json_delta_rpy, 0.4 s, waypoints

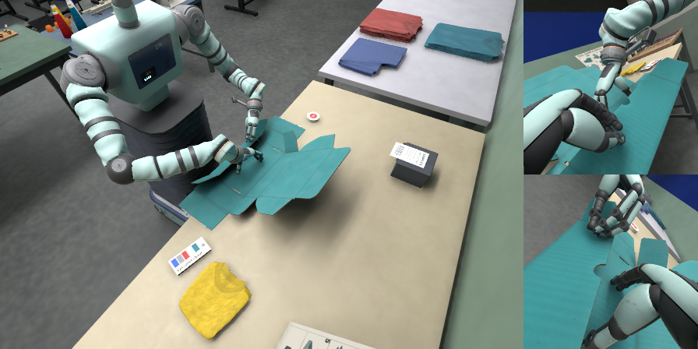R 510 -28 793, 2 3 -100, 31 95 3, 81, tips 14 -11 103, 18 88 105, 2 90 106. L 446 60 828, 2 -52 -85, -71 59 -38, 1, tips 13 -32 105, 18 -47 105, 3 -46 105. Base. Camera 936 -530 1579, -36 49 -79, 84 55 -4

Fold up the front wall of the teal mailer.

{"right": {"position": {"x": 0.0, "y": -0.4, "z": -8.0}, "rotation": {"roll": -0.3, "pitch": 0.3, "yaw": 0.0}, "thumb": {"thumb_x": -0.6, "thumb_y": 0.0, "thumb_z": -0.2}, "index": {"index_x": 0.1, "index_y": 1.1, "index_z": -0.1}, "middle": {"middle_x": 0.4, "middle_y": 1.1, "middle_z": -0.9}}, "left": {"position": {"x": 2.0, "y": -1.1, "z": -3.9}, "rotation": {"roll": -0.4, "pitch": -2.1, "yaw": -2.9}, "grip": 0.00, "thumb": {"thumb_x": 0.5, "thumb_y": -8.2, "thumb_z": -3.0}, "index": {"index_x": -1.0, "index_y": 5.6, "index_z": -1.5}, "middle": {"middle_x": 0.0, "middle_y": 0.6, "middle_z": -0.1}}}
